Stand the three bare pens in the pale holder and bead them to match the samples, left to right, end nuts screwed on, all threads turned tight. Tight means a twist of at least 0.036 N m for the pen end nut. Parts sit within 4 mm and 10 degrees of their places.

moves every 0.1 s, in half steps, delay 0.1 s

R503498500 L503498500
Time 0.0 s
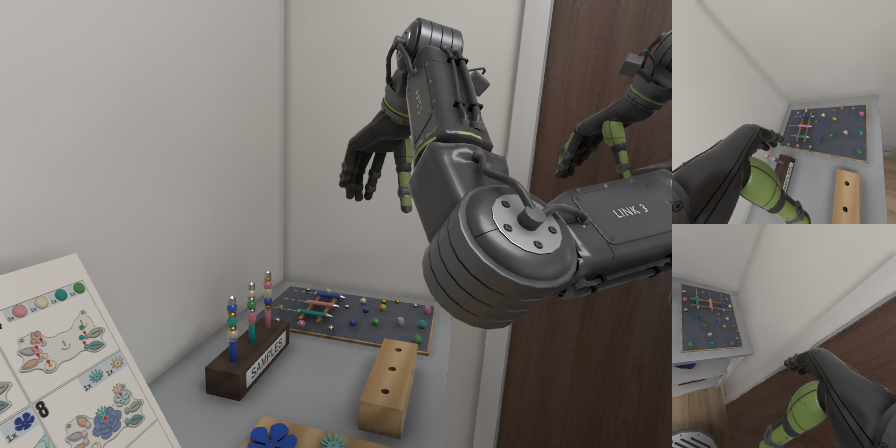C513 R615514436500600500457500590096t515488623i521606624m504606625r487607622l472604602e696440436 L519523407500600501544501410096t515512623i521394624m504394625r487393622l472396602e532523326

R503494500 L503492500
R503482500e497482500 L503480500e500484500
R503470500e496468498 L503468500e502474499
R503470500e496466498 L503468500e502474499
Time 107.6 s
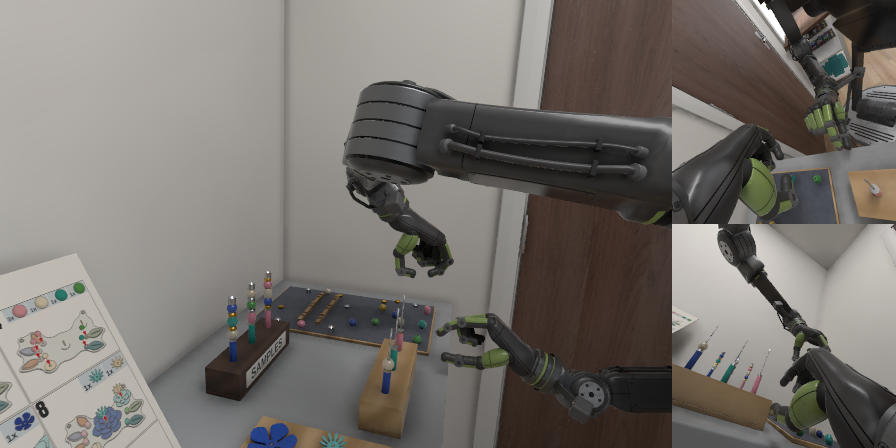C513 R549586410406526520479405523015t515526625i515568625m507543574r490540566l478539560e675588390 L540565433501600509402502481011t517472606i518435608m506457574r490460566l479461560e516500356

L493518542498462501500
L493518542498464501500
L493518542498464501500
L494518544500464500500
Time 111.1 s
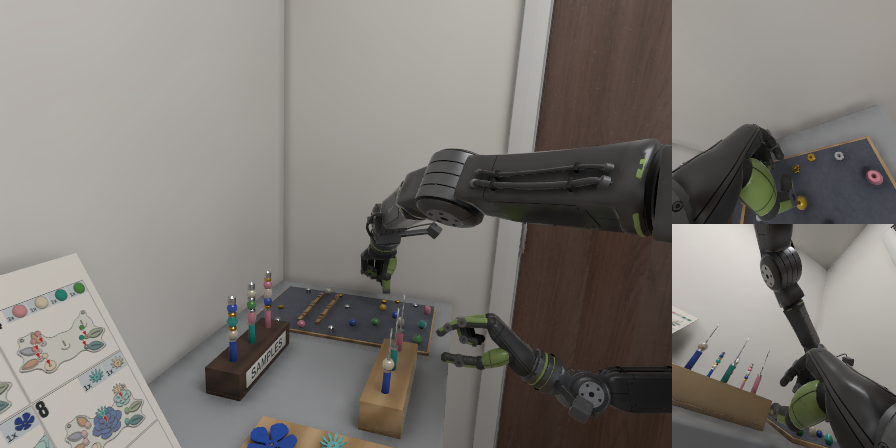C513 R549586410406526520479405523015t515526625i515568625m507543574r490540566l478539560e675588390 L529590481500600500505500400011t517472606i518434608m506457574r490460566l479461560e541517387

L506540508502502499500
L508542504
L503530500
L503520498
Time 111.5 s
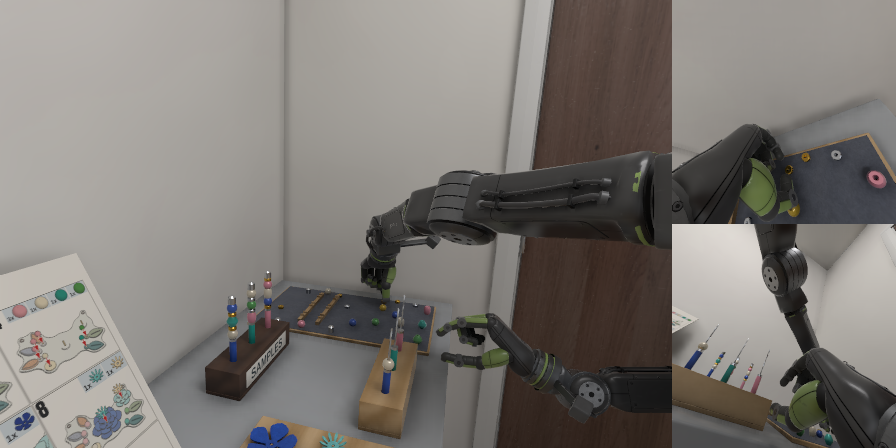C513 R549586410406526520479405523015t515526625i515568625m507543574r490540566l478539560e675588390 L529597483501600500505500400011t517472606i518434608m506457574r490460566l479461560e547525389

L504512495t501500500
hold
hold
hold
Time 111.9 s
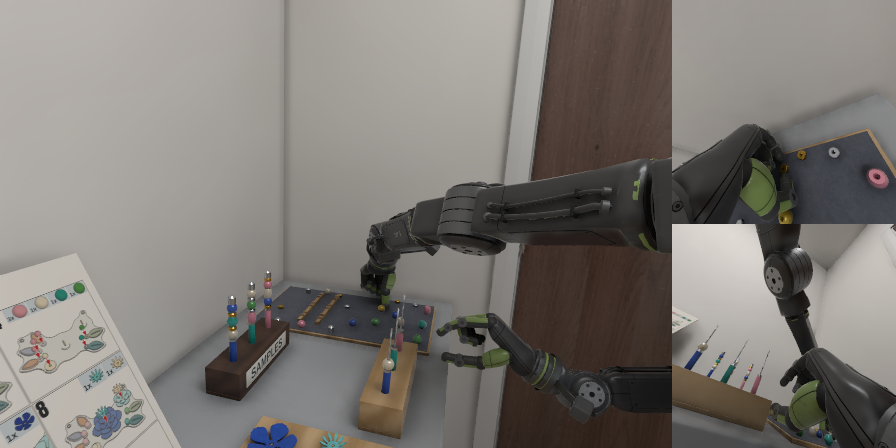C513 R549586410406526520479405523015t515526625i515568625m507543574r490540566l478539560e675588390 L529600483500600501505501400011t517471606i518435607m506457574r490460566l479461560e549528390

L504498495t500495500i500504501
L504494495
Li500504501
Li501505500
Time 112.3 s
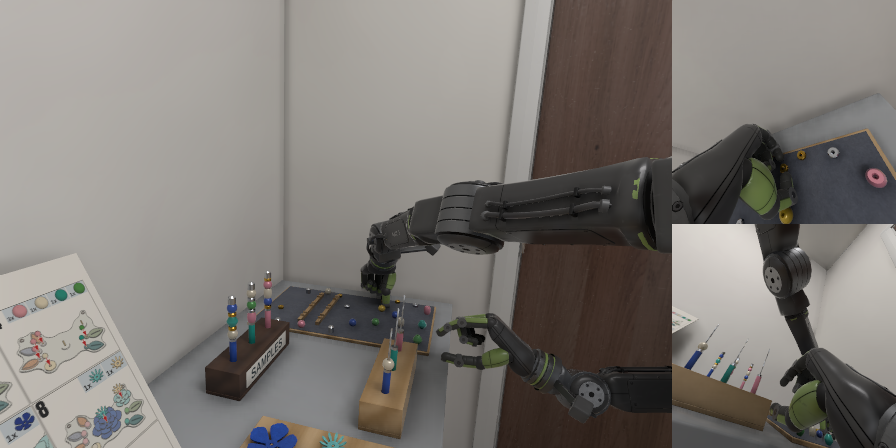C513 R549586410406526520479405523015t515526625i515568625m507543574r490540566l478539560e675588390 L529600483500600500505500400006t518468606i518437608m506457574r490460566l479461560e548527390

Lt500499500i501505500
Lt500499500i501505500
Lt500498500i500505500
Lt500501499i500501499r500500499
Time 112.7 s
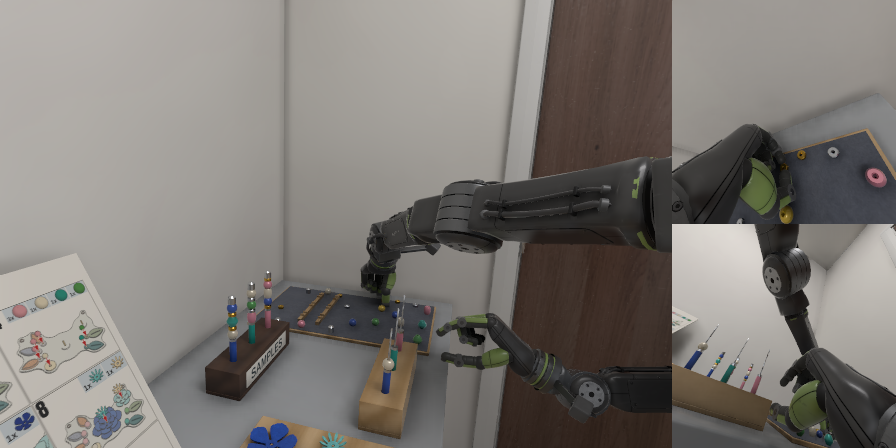C513 R549586410406526520479405523015t515526625i515568625m507543574r490540566l478539560e675588390 L529600483500600500505500400002t517466606i519442608m506457574r490460566l479461560e548527390

Lt500498498i500503497m500500498r500500497l500500498
L502496496m500500497l500500497
L502490496t501496499i501503499m500500497r500500497
L502484496m500500497r500500497l501500497
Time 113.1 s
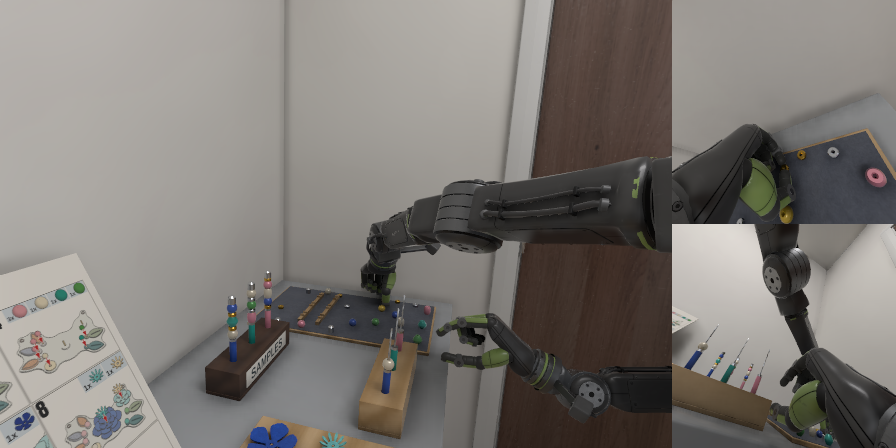C513 R549586410406526520479405523015t515526625i515568625m507543574r490540566l478539560e675588390 L529599483500600500505500400001t517466606i518443607m506457573r490460564l479461558e548527389

L503474498t500497499m500500497r500500497
L503470498t500496498i500504498m500500497r500500497l500500498
L502480496m500500497r500500497l500499498
L502490496
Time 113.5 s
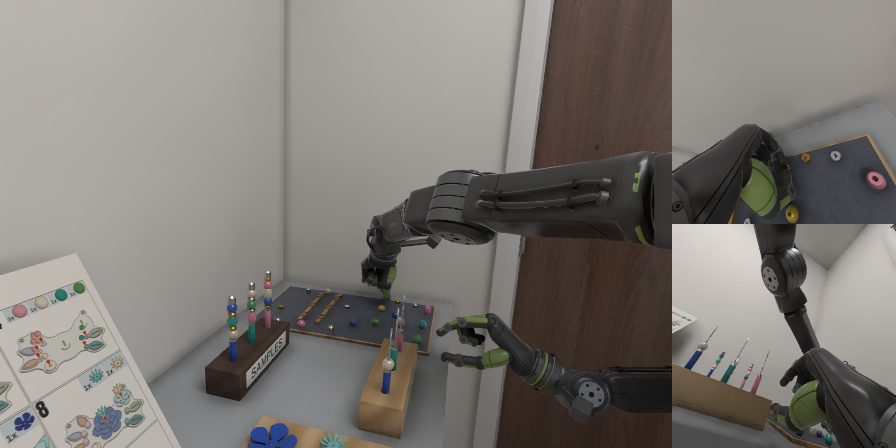C513 R549586410406526520479405523015t515526625i515568625m507543574r490540566l478539560e675588390 L529595483500600500505500400001t518466606i519443608m506457569r490460561l479461555e545523388

Lm500500497r500499498l500499498
hold
L503496493
L500484476500510500500m500499499r499499499l500499499
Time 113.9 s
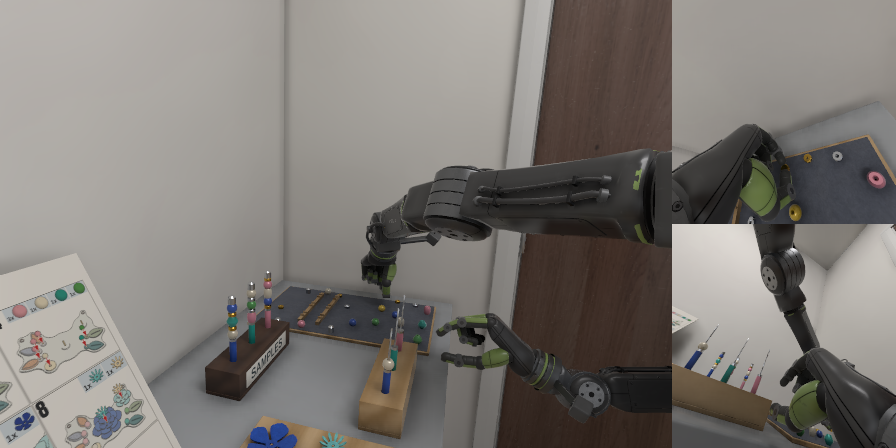C513 R549586410406526520479405523015t515526625i515568625m507543574r490540566l478539560e675588390 L529594482500600500505500400001t518466606i518443608m506457566r490459558l479460553e544522388

L496470454500524500500
L496460436500532500500
L496456429500536500500e434464439
L496452426500538500500e441466436
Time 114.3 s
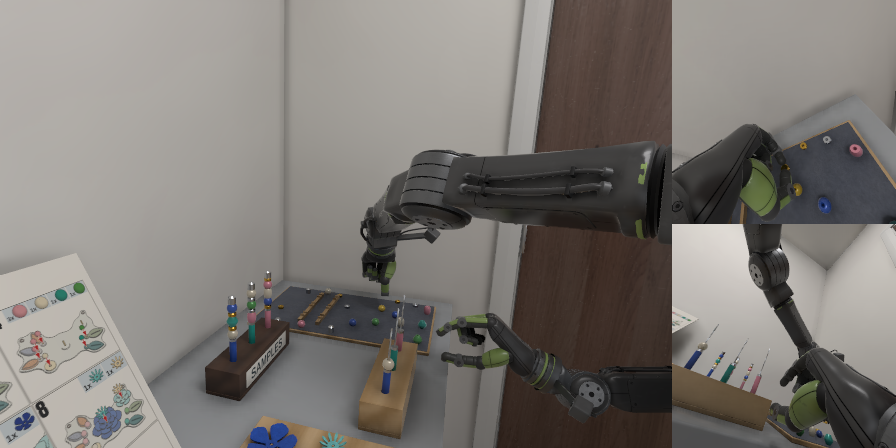C513 R549586410406526520479405523015t515526625i515568625m507543574r490540566l478539560e675588390 L529590474500600500490500401002t518466606i518443608m506456564r490459557l478459552e532516380

L498454425499538498500
L497456428499538498500
L496456426499538498500
L496456426499538498500
